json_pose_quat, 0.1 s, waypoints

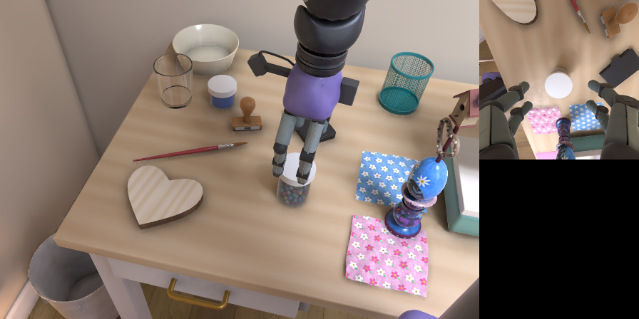R 237 421 120, -1 1 -100, 92 39 0, 92, tips 18 -54 146, 18 53 146, -18 53 146, -18 -54 146. Camera -141 190 578, 48 45 -75, 70 -71 2
{"arm": {"position": [0.237, 0.421, 0.120], "rotation": [0.007, -0.551, -0.834, -0.003], "gripper": 0.092, "thumb": [0.018, -0.054, 0.146], "index": [0.018, 0.053, 0.146], "middle": [-0.018, 0.053, 0.146], "ring": [-0.018, -0.054, 0.146]}}

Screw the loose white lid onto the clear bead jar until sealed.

{"arm": {"position": [0.237, 0.421, 0.138], "rotation": [0.008, -0.551, -0.834, -0.003], "gripper": 0.093, "thumb": [0.018, -0.055, 0.146], "index": [0.018, 0.054, 0.146], "middle": [-0.018, 0.054, 0.146], "ring": [-0.018, -0.055, 0.146]}}
